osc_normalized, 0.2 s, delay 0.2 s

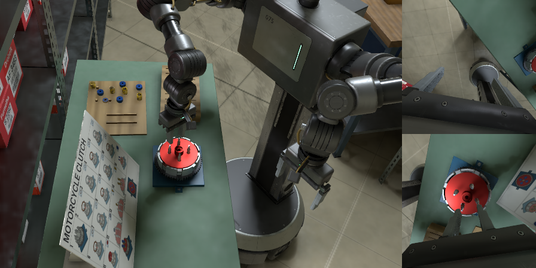R 512 -23 138, 1 0 -100, 100 5 1, 36. L 447 391 293, 0 0 -100, 0 -100 0, 110. Camera 1080 665 1151, -47 -48 -74, -78 62 9

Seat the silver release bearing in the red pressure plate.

[0.036, -0.331, 0.006, -0.005, -0.008, -0.524, 0.34, 0.000, 0.000, 0.000, 0.000, 0.000, 0.000, -1.00]
